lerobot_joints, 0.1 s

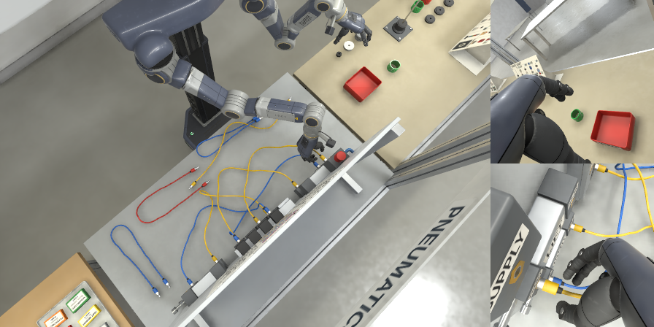R joints -31 62 2 44 -18 -94 130, 642 60 1038, 39 46 -80, 0 -86 -50, 28, tips 15 25 124, 24 68 125, 6 68 125, -10 40 66, -22 40 58. L joints 53 34 -16 123 7 -106 7, 411 452 1152, 16 13 -98, -77 -60 -21, 96, tips 15 12 123, 24 -106 124, 6 -106 125, -10 -40 66, -21 -39 60. Torso joints 692. Base. Camera 679 -373 2173, -17 16 -97, 68 74 0
{"right_j1.pos": -31.3, "right_j2.pos": 62.1, "right_j3.pos": 1.5, "right_j4.pos": 44.0, "right_j5.pos": -18.3, "right_j6.pos": -94.0, "right_j7.pos": 130.4, "right_grip.pos": 29, "right_thumb_x.pos": 15.1, "right_thumb_y.pos": 25.3, "right_thumb_z.pos": 124.3, "right_index_x.pos": 23.7, "right_index_y.pos": 68.0, "right_index_z.pos": 125.2, "right_middle_x.pos": 6.2, "right_middle_y.pos": 68.3, "right_middle_z.pos": 125.3, "right_ring_x.pos": -10.1, "right_ring_y.pos": 40.0, "right_ring_z.pos": 66.2, "right_little_x.pos": -21.6, "right_little_y.pos": 39.7, "right_little_z.pos": 58.5, "left_j1.pos": 52.6, "left_j2.pos": 34.3, "left_j3.pos": -15.7, "left_j4.pos": 122.7, "left_j5.pos": 7.2, "left_j6.pos": -106.2, "left_j7.pos": 7.5, "left_grip.pos": 100, "left_thumb_x.pos": 15.2, "left_thumb_y.pos": 11.8, "left_thumb_z.pos": 123.1, "left_index_x.pos": 24.0, "left_index_y.pos": -105.9, "left_index_z.pos": 124.2, "left_middle_x.pos": 6.3, "left_middle_y.pos": -106.3, "left_middle_z.pos": 125.2, "left_ring_x.pos": -9.6, "left_ring_y.pos": -39.9, "left_ring_z.pos": 66.2, "left_little_x.pos": -21.3, "left_little_y.pos": -39.2, "left_little_z.pos": 60.0, "t1.pos": 692.0, "forward.pos": 0.0, "left.pos": 0.0, "turn_left.pos": 0.0}

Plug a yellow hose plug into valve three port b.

{"right_j1.pos": -31.2, "right_j2.pos": 58.8, "right_j3.pos": 0.9, "right_j4.pos": 54.2, "right_j5.pos": -18.1, "right_j6.pos": -100.3, "right_j7.pos": 125.5, "right_grip.pos": 29, "right_thumb_x.pos": 15.1, "right_thumb_y.pos": 25.4, "right_thumb_z.pos": 124.0, "right_index_x.pos": 23.7, "right_index_y.pos": 68.3, "right_index_z.pos": 124.9, "right_middle_x.pos": 6.2, "right_middle_y.pos": 68.1, "right_middle_z.pos": 125.3, "right_ring_x.pos": -10.2, "right_ring_y.pos": 40.2, "right_ring_z.pos": 65.7, "right_little_x.pos": -21.3, "right_little_y.pos": 39.8, "right_little_z.pos": 58.5, "left_j1.pos": 52.6, "left_j2.pos": 34.3, "left_j3.pos": -15.7, "left_j4.pos": 122.8, "left_j5.pos": 7.3, "left_j6.pos": -106.3, "left_j7.pos": 7.5, "left_grip.pos": 100, "left_thumb_x.pos": 15.2, "left_thumb_y.pos": 11.8, "left_thumb_z.pos": 123.1, "left_index_x.pos": 24.0, "left_index_y.pos": -105.9, "left_index_z.pos": 124.2, "left_middle_x.pos": 6.3, "left_middle_y.pos": -106.3, "left_middle_z.pos": 125.2, "left_ring_x.pos": -9.6, "left_ring_y.pos": -39.9, "left_ring_z.pos": 66.2, "left_little_x.pos": -21.3, "left_little_y.pos": -39.2, "left_little_z.pos": 60.0, "t1.pos": 692.0, "forward.pos": 0.0, "left.pos": 0.0, "turn_left.pos": 0.0}
